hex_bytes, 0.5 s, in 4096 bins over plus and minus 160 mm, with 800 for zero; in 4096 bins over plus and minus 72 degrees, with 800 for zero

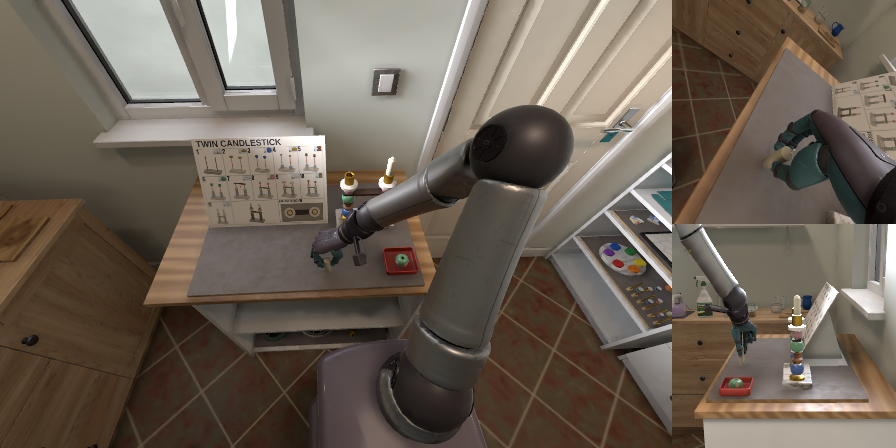R -26 686 395, 0 100 0, -100 0 5, 13, tips 15 32 124, 24 60 125, 6 60 125, -10 40 61, -21 40 55. Base. Head -4 52. Camera 753, 0 78 62, 100 0 0

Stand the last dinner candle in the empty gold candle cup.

64F78546C8017FF874FFF80080080080080080080080080080280C7DA7F98077DF800800800800800
